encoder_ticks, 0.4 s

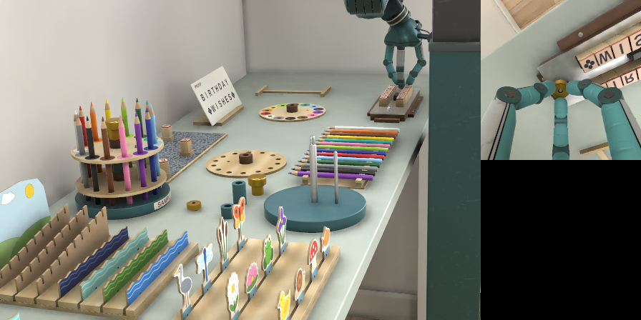R joints 87 14 77 -36 -75 -110, 38 -410 43, 1 -1 -100, 88 47 1, 16, tips 0 -17 152, 15 9 153, -13 8 151. Torso joints 812. Base. Camera -179 1640 515, 30 -90 -31, -95 -29 -6
3042,2205,2928,1634,1198,791,16,0,-17,152,15,9,153,-13,8,151,812,0,0,2048

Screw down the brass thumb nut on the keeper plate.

3046,2375,2640,1661,884,1370,18,0,-17,152,14,9,152,-16,10,154,811,0,0,2048
